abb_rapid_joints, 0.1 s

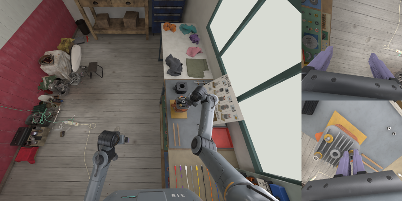R joints 23 2 24 71 -69 -99 -90, 516 -322 229, 0 0 -100, -70 -72 0, 12. L joints -29 7 -11 135 1 -105 12, 250 200 288, 0 0 -100, 0 100 0, 94. Torso joints 778. Base. Head -2 66. Camera 219 -2 1008, 40 -1 -92, -3 -100 0
T_ROB_R: MoveAbsJ [23.3,1.6,24.1,71.2,-69.3,-98.6,-89.8], vmax, fine, tool0;
T_ROB_R: g_MoveTo 12.1;
T_ROB_L: MoveAbsJ [-29.0,6.9,-11.4,135.2,1.5,-105.4,11.8], vmax, fine, tool0;
T_ROB_L: g_MoveTo 94.0;
Set_torso [778.1];
Set_base [0.0,0.0,0.0];
Set_head [-1.5,66.3];

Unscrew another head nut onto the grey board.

T_ROB_R: MoveAbsJ [23.5,1.1,25.0,71.6,-69.8,-99.4,-115.4], vmax, fine, tool0;
T_ROB_R: g_MoveTo 0.1;
T_ROB_L: MoveAbsJ [-29.0,6.9,-11.4,135.1,1.5,-105.4,11.9], vmax, fine, tool0;
Set_base [0.1,0.1,0.0];
